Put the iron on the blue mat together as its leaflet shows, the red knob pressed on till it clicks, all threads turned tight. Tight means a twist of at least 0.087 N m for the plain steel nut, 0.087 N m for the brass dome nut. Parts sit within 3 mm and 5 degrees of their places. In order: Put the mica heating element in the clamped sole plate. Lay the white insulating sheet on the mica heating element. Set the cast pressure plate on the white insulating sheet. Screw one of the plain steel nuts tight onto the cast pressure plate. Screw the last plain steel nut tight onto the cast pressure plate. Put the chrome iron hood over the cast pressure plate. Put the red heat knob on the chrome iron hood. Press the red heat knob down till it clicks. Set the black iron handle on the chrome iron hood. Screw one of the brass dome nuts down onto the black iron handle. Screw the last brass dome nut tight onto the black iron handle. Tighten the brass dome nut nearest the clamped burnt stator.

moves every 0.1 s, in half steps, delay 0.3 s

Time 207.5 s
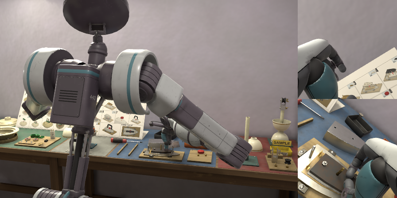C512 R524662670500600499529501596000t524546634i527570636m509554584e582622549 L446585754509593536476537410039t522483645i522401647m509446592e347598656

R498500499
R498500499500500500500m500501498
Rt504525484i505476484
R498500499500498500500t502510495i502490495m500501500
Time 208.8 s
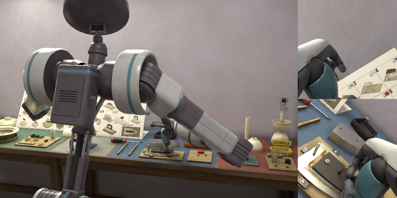C512 R523662670502600499476501597000t524546634i527571635m509554584e591611548 L446585754509593536476537410039t522483645i522401647m509446592e347598656

R501500502501478504500t500506498m500500498
R502500501499518502500t500507497i500495497
R502500499500554500500t500507497
R501500498500572500500
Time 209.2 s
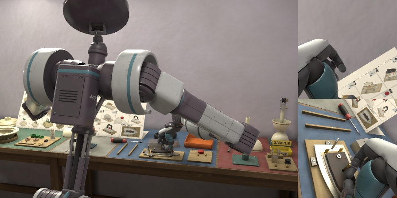C512 R523662671501600500441500581000t525545634i528570636m509554590e595604551 L446585754509593536476537410039t522483645i522401647m509446592e347598656

R501500498500582500500t500508496i501493496m500500499
R501500498501588498500
R501500498501596496500t501504498i501496498
R499500498501604496500t500499500i500499500m500500501e421576533
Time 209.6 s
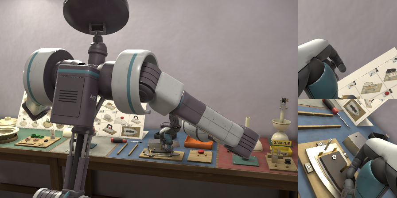C512 R524662670500600499478501598000t524546634i527571636m509554589e590612548 L446585754509593536476537410039t522483645i522401647m509446592e347598656

R499498498501584496500i500501500m500500501
R498498499501540496500
R498502499499484498500t500499500i500502500
R502502501499432498500t500497500i500503500m500500501e557450475
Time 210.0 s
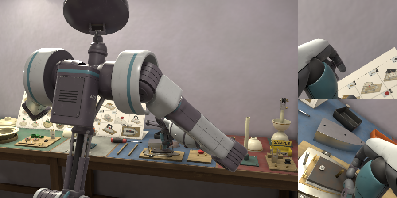C512 R524662670499600500547501588000t524546634i527571636m509554588e577627552 L446585754509593536476537410039t522483645i522401647m509446592e347598656

R504500501500406500500t500496500i499504500m500500502
R504500501499402502500m500500503
R501498504499406504500t500504500i500496500m499500503
R501498504499414504500t500507500
